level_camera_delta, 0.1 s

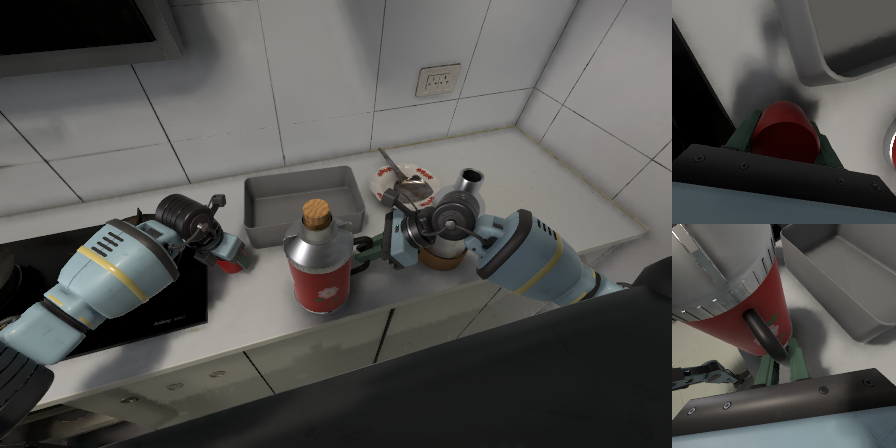R 56 509 359, -70 71 13, 18 0 98, 14. L -249 587 395, 9 97 23, 93 0 -36, 61. Base. Head -16 49. Camera 610, 0 76 65, 100 0 0

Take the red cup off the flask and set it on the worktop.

R499501501500500500486 L499506499492500503491 B500500500
